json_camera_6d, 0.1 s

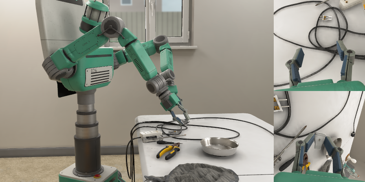R 223 138 1351, 61 79 -10, 66 -57 -49, 27. L 205 90 1598, 11 82 -56, -99 3 -14, 81. Base. Camera 1168, -1 -99 -15
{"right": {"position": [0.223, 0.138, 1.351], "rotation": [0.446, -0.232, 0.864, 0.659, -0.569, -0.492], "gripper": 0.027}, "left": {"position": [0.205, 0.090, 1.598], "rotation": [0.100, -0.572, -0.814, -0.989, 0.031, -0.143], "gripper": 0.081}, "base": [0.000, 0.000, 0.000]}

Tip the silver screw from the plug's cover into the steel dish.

{"right": {"position": [0.240, 0.141, 1.317], "rotation": [0.226, 0.010, 0.974, 0.770, -0.615, -0.172], "gripper": 0.019}, "left": {"position": [0.205, 0.090, 1.598], "rotation": [0.099, -0.571, -0.815, -0.989, 0.032, -0.143], "gripper": 0.081}, "base": [0.000, 0.000, 0.000]}
